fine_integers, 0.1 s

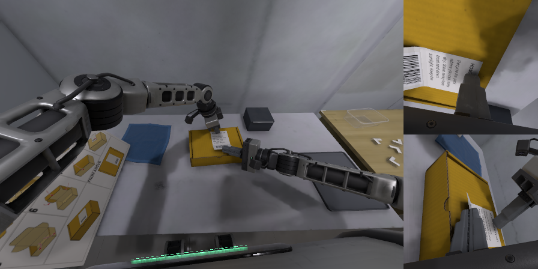R 401 -130 96, 55 77 -32, 50 1 87, 0. L 507 -113 90, 0 -34 -94, 100 1 0, 0. Base. Head -5 50. Camera 116 -7 545, 63 -6 -77, -9 -100 0
40101,-12986,9599,12182,21438,17524,24,50700,-11263,9039,20176,20462,-3589,0,0,0,0,-919,8799

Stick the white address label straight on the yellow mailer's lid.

40258,-12952,10049,12159,21463,17542,1424,50674,-11256,8858,20170,20472,-3608,29,5,-4,0,-909,8778
